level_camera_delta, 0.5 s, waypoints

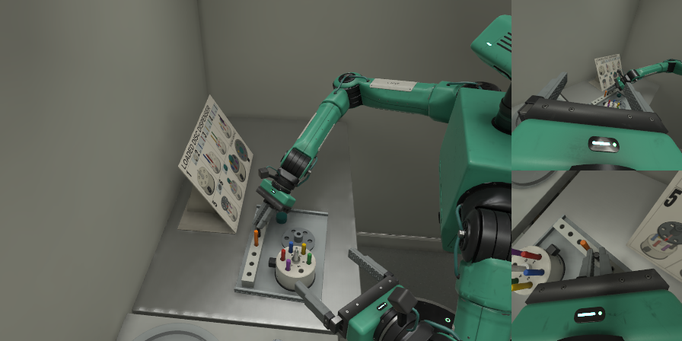R -12 886 843, -54 73 -43, -62 0 78, 11. L 109 560 418, -58 7 81, 82 3 58, 110. Base. Camera 1777, -2 63 78, 100 2 0

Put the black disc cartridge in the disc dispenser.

R499446501501499500498 L500500501 B500500500
